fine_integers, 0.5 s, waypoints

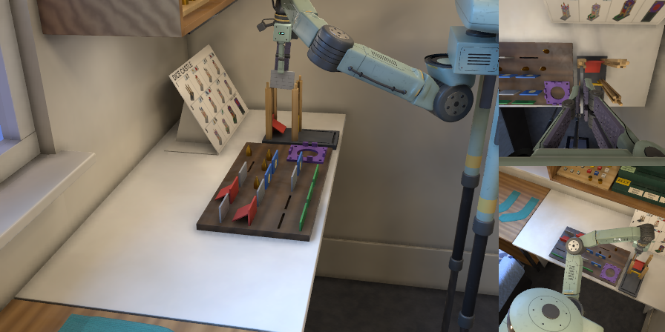R 713 -196 268, 7 0 -100, -1 -100 0, 4. Base. Camera 410 1566 770, 21 -88 -43, -98 -22 -3
71335,-19572,26828,31381,-105,1110,394,0,0,0

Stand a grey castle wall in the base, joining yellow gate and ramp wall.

71728,-19597,15416,31363,-98,-3,1,-8,3,-1
